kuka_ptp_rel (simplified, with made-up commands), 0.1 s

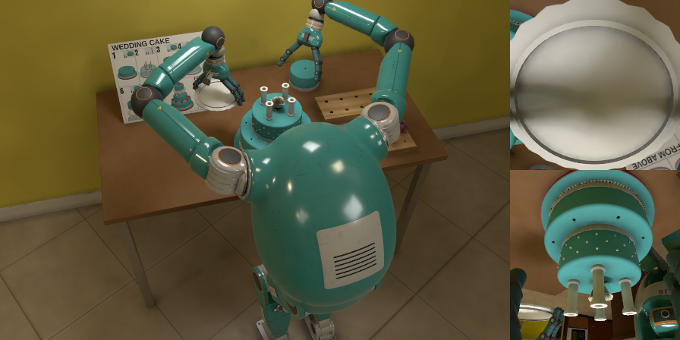R joints 115 71 -74 79 -48 94 2, 525 -187 964, -30 45 -84, -81 -59 -2, 126, tips 0 -75 146, 12 74 146, -12 74 146. L joints 115 56 -65 94 -83 99 109, 533 114 938, 2 -1 -100, 72 69 0, 126, tips 0 88 138, 12 -88 137, -12 -88 137. Torso joints 371. Base. Camera -763 486 2104, 61 -24 -76, -37 -93 0

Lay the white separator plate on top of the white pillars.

R: PTP_REL {A1 -0.09, A2 -0.04, A3 -0.03, A4 0.00, A5 -0.02, A6 -0.06, A7 -0.03}
L: PTP_REL {A1 2.05, A2 -1.55, A3 0.36, A4 0.54, A5 1.39, A6 0.42, A7 3.21}
